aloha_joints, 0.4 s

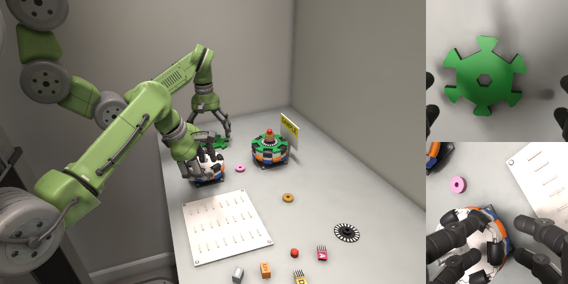R joints -45 -46 67 88 142 101 -45, 372 50 85, 39 21 -90, -45 -80 -39, 32, tips 18 -24 147, 18 24 146, -18 25 146, -18 -25 147. L joints 16 -16 48 79 121 146 82, 436 300 49, -1 0 -100, -92 40 1, 122, tips 18 69 147, 18 -69 147, -18 -68 147, -18 69 147. Torso joints 721. Base. Camera 293 -544 513, 15 85 -51, 97 -24 -10
[0.274, -0.276, 0.837, 1.387, 2.108, 2.553, 1.428, 0.97, 0.018, 0.069, 0.147, 0.018, -0.069, 0.147, -0.018, -0.068, 0.147, -0.018, 0.069, 0.147, -0.786, -0.805, 1.176, 1.528, 2.475, 1.756, -0.779, 0.26, 0.018, -0.024, 0.147, 0.018, 0.024, 0.146, -0.018, 0.025, 0.146, -0.018, -0.025, 0.147, 0.721, 0.000, 0.000, 0.000]

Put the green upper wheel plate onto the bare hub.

[0.246, -0.224, 0.757, 1.380, 2.182, 2.470, 1.455, 0.97, 0.018, 0.068, 0.147, 0.018, -0.068, 0.147, -0.018, -0.069, 0.147, -0.018, 0.069, 0.147, -0.461, -0.589, 1.367, 1.121, 2.436, 2.124, -1.396, 0.26, 0.018, -0.024, 0.146, 0.018, 0.025, 0.146, -0.018, 0.025, 0.146, -0.018, -0.025, 0.147, 0.721, 0.000, 0.000, 0.000]
